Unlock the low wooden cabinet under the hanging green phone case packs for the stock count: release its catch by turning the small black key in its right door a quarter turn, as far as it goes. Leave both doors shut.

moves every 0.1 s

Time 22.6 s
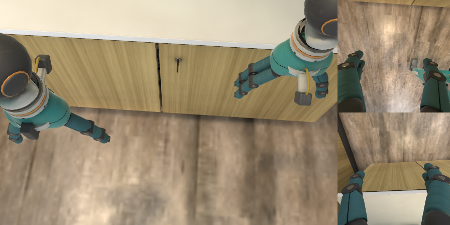C568 R549640324499600500400499507126t500425646i512574647m488574647e622589305 L452638300500600499600500493126t500575645i512426647m488426647e408587242

Lt500499500i500501500m500501500
L502502502502501499500t500491500i500509500m500509500
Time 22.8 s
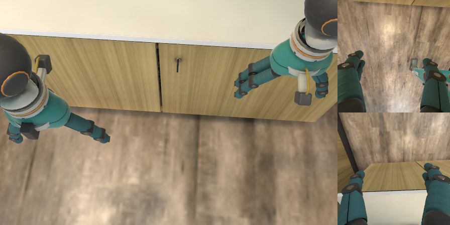C568 R549640324499600500400499507126t500425646i512574647m488574647e622589305 L453638301500600499600499493126t500574646i512427647m488427647e408587242

L504506504505503496500t500488500i500512500m500512500
L508511508509505493500t500489500i500511500m500511500
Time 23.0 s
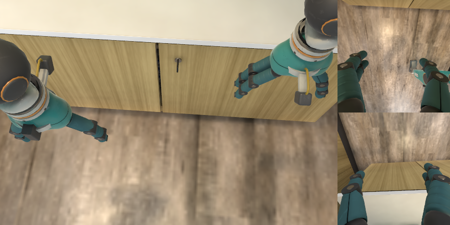C568 R549640324499600500400499507126t500425646i512574647m488574647e622589305 L454640302504600504599496490112t500565646i512436647m488436647e408589240

L512516513514506490500t500492500i500511500m500511500
L516521516518507487500t500493500i500511500m500511500
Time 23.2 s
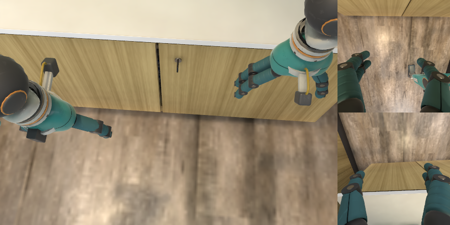C568 R549640324499600500400499507126t500425646i512574647m488574647e622589305 L457644305513598515598489484101t500561646i512442647m488442647e409595236

L519523517521506486500t500494500i500511500m500511500
L520524518523505487500t500494500i500511500m500511500
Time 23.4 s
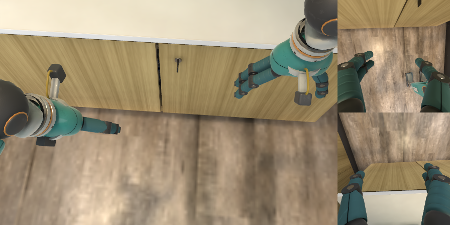C568 R549640324499600500400499507126t500425646i512574647m488574647e622589305 L461649309524593529596482478091t500557646i512449647m488449647e411603230

L521524518524504488500t500494500i500511500m500511500
L522525518524503489500t500493500i500511500m500511500
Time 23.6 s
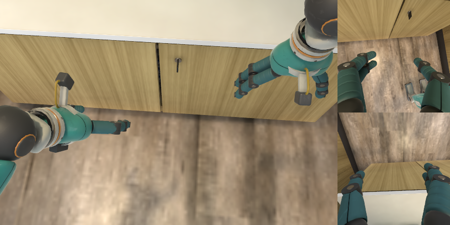C568 R549640324499600500400499507126t500425646i512574647m488574647e622589305 L466654314533584544593478472081t500553646i512455647m488455647e415613223

L524526518525501490500t500492500i500511500m500511500
L525526519525499492500t500491500i500512500m500512500
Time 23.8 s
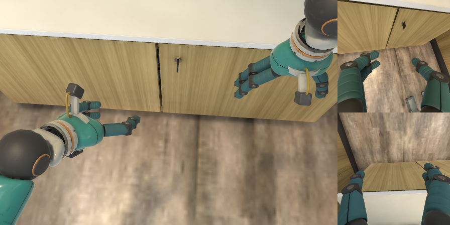C568 R549640324499600500400499507126t500425646i512574647m488574647e622589305 L471659318539572558592477468069t500548646i512462647m488462647e421622216

L526526518525497493500t500491500i500512500m500512500
L528526518525496494500t500491500i500511500m500511500
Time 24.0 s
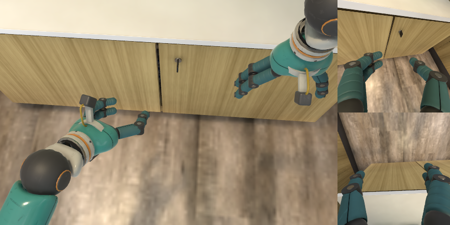C568 R549640324499600500400499507126t500425646i512574647m488574647e622589305 L477664322540558571592479466057t500543646i512469647m488469647e430631211

L529526518525494495500t500491500i500506500m500506500
L530525518525493496500t500489500i500504500m500504500
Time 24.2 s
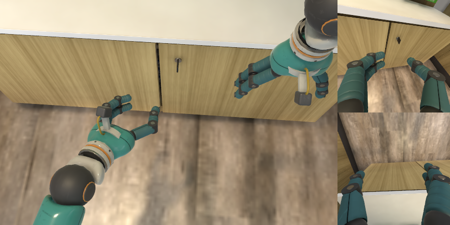C568 R549640324499600500400499507126t500425646i512574647m488574647e622589305 L483669326538542582592482467047t500537646i512473647m488473647e440639207

L531524518524491498500t500488500
L532523518522489500500t500492498i500507498m500507498
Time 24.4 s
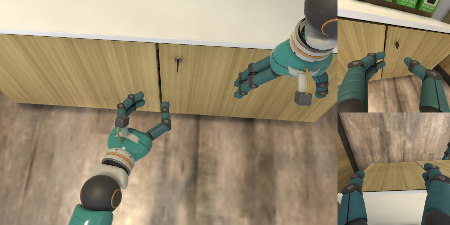C568 R549640324499600500400499507126t500425646i512574647m488574647e622589305 L489674331532527591595486471039t500530646i512474647m488474647e451646206

L533521517521487502500t500496500i500500499m500500499
L530519515518487504500t500498500i500499500m500499500
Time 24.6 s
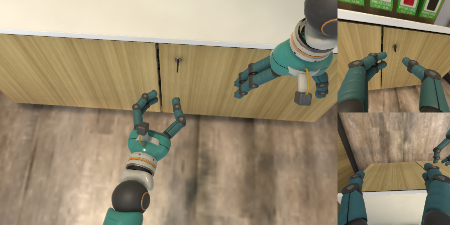C568 R549640324499600500400499507126t500425646i512574647m488574647e622589305 L496678334523513597597492478035t500528645i512476646m488476646e464652207

L527516513515487504500
L520511510511490504500
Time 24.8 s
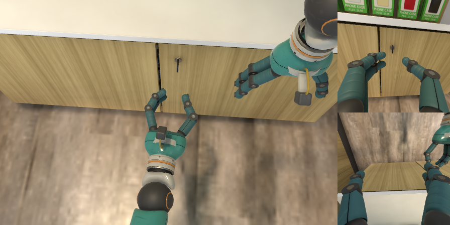C568 R549640324499600500400499507126t500425646i512574647m488574647e622589305 L501682337513504599599497487035t500527646i512475647m488475647e476655210

L514507506507493503500
L507504503503495502500
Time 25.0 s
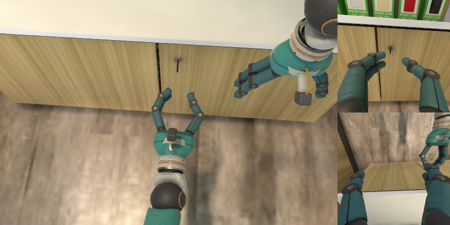C568 R549640324499600500400499507126t500425646i512574647m488574647e622589305 L503683338509500600600500491035t500527646i512474647m488474647e482656212

L503502501
hold
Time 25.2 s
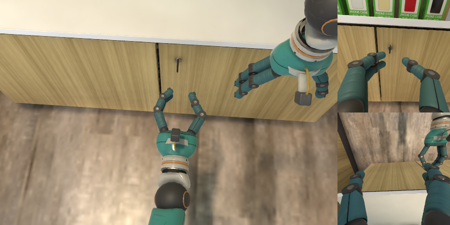C568 R549640324499600500400499507126t500425646i512574647m488574647e622589305 L503683338507500600600500493035t500527646i512474647m488474647e485656212

hold
L497498508t500494500i500505500m500505500
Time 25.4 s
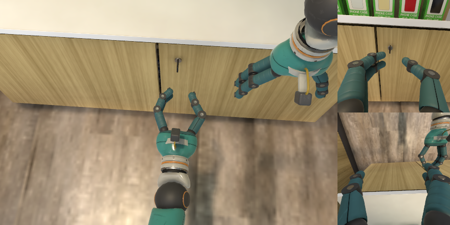C568 R549640324499600500400499507126t500425646i512574647m488574647e622589305 L503683338508500600600500492035t500527646i512475647m488475647e485656212

L495496516
L494495523t500494500i500505500m500505500
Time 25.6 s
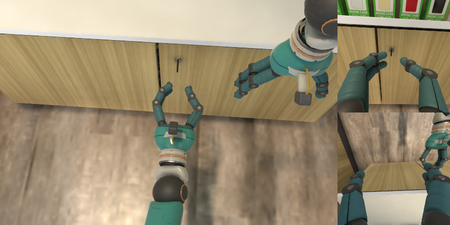C568 R549640324499600500400499507126t500425646i512574647m488574647e622589305 L502682342508500600600500492027t500522646i512478647m488478647e484657215

L495496526t500497499i500502499m500502499
L497498526t500491497i500507498m500507498
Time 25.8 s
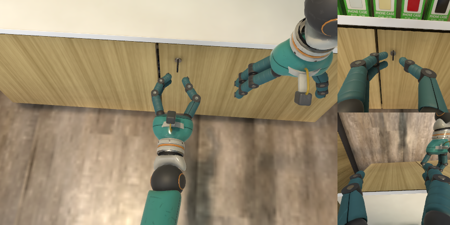C568 R549640324499600500400499507126t500425646i512574647m488574647e622589305 L501681348508500600600500492023t500520645i512480646m488480646e484658220

L500499524t500497499i500502500m500502500
L501499519t500493498i500505499m500505499
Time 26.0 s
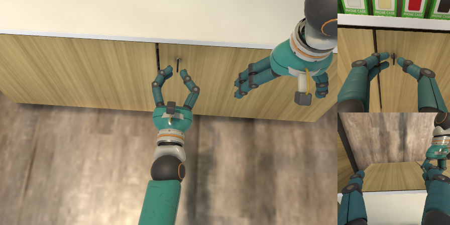C568 R549640324499600500400499507126t500425646i512574647m488574647e622589305 L501681353508500600600500492016t500516644i512483646m488483646e484658225

L501499514t500504501i500499501m500499501
L501500510t500504502
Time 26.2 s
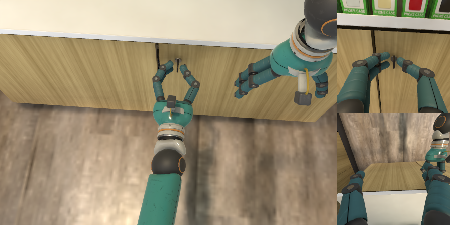C568 R549640324499600500400499507126t500425646i512574647m488574647e622589305 L501681356508500600600500492016t500516644i512483646m488483646e485658228

L501501506t500505502
L500500503
